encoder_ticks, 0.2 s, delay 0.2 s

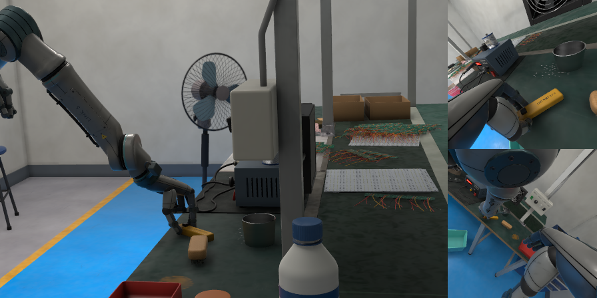R joints 155 15 60 110 115 45 -155, 416 120 328, 0 0 -100, 73 69 0, 93, tips 15 -10 122, 21 103 119, 4 105 123, -13 105 119, -28 101 98. L joints 118 -1 -33 102 -62 -7 149, 483 516 18, 21 1 -98, 5 -100 0, 20, tips 15 -30 122, 23 -65 123, 6 -65 123, -8 -31 77, -18 -32 69. Torso joints 749. Camera 1669 -294 492, -77 61 -21, 63 78 -5
3806,2218,2725,3302,3356,2561,282,93,15,-10,122,21,103,119,4,105,123,-13,105,119,-28,101,98,3394,2041,1667,3210,1342,1969,3748,20,15,-30,122,23,-65,123,6,-65,123,-8,-31,77,-18,-32,69,749

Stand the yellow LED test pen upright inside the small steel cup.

3807,2219,2725,3304,3356,2561,282,93,15,-10,122,21,103,119,4,105,123,-13,105,119,-28,101,98,3423,2045,1674,3217,1342,1934,3723,4,17,-47,116,23,-59,121,6,-56,120,-8,-29,72,-16,-30,62,749
